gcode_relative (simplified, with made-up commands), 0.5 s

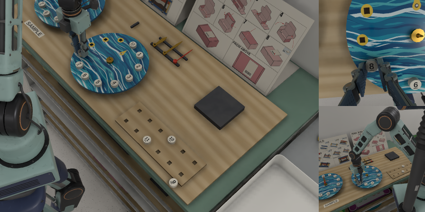R 275 392 70, -1 -1 -100, 53 -85 0, 24. Base. Camera 187 -651 1192, 20 53 -83, 94 -35 0

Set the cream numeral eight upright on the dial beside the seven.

G91 G1 X0.8 Y-0.3 Z-11.2 A0.0 B0.0 C0.0 S0.1
